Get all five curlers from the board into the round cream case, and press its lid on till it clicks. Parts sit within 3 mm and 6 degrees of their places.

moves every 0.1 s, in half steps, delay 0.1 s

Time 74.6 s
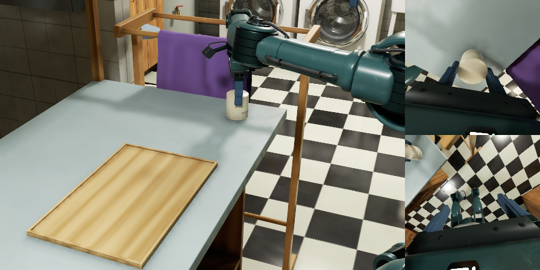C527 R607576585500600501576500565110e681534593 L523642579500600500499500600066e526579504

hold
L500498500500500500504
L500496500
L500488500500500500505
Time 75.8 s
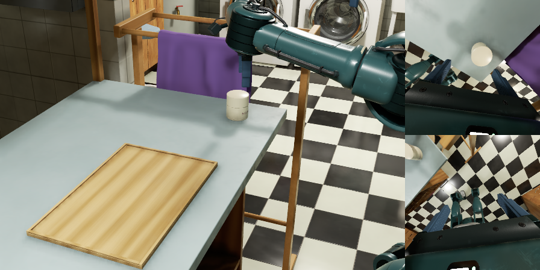C527 R607576584500600501576500565110e681534593 L528622569500600500500500600096e521567494

L511492481
L504496491
L502498497
hold
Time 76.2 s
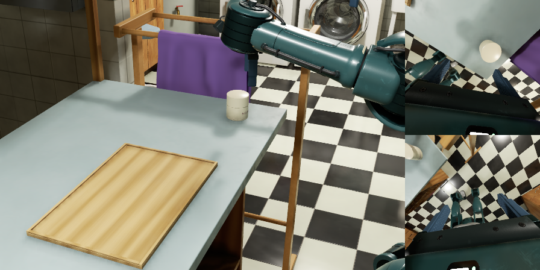C527 R607576585500600501576500565110e681533593 L530620565500600500500500600100e520566492

hold
hold
hold
hold
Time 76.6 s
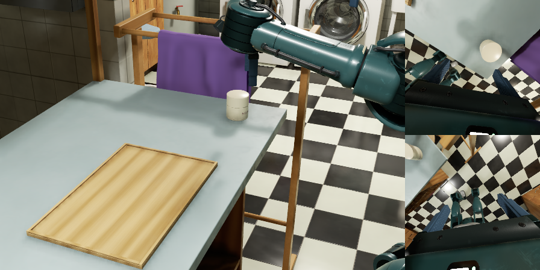C527 R607576585500600501576500565110e681533593 L530620565500600500500500600100e520566492

hold
hold
hold
hold
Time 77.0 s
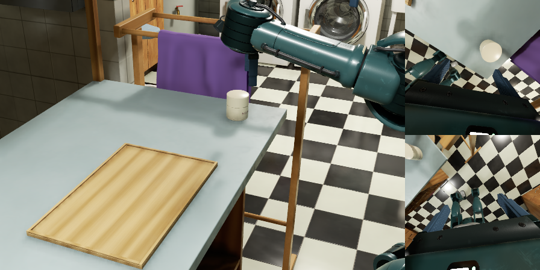C527 R607576585500600501576500565110e681533593 L530620565500600500500500600100e520566492

done
